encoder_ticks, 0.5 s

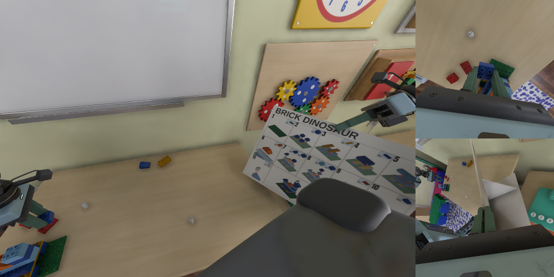R joints 145 117 -90 101 -54 98 -15, 289 -553 321, 43 59 -68, 32 -81 -49, 3. L joints 110 49 -94 86 -92 82 -46, 558 326 111, 0 0 -100, -99 -13 0, 30. Torso joints 427. Base. Camera 177 -40 566, 67 -36 -65, -47 -88 0
3692,3378,1023,3196,1428,3159,1879,3,3302,2609,975,3024,1000,2985,1526,30,427,0,0,2048

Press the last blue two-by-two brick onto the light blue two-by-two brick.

3692,3377,1023,3194,1430,3161,1881,0,3332,2760,996,3191,1013,3031,1429,0,427,0,0,2048
